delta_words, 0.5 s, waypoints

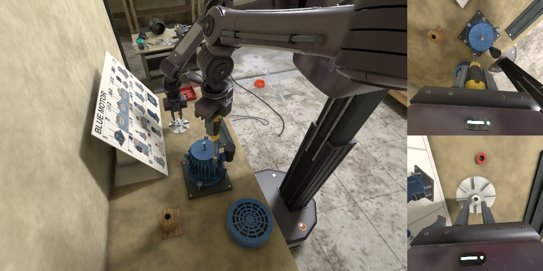R -158 757 795, 0 100 -1, 97 1 23, 26. L 18 458 435, 0 100 1, 62 -1 79, 32. Base. Camera 821, -2 75 66, 100 3 0

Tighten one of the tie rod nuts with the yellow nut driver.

R right 0 L down 6 near 2 ccw 41 close 32
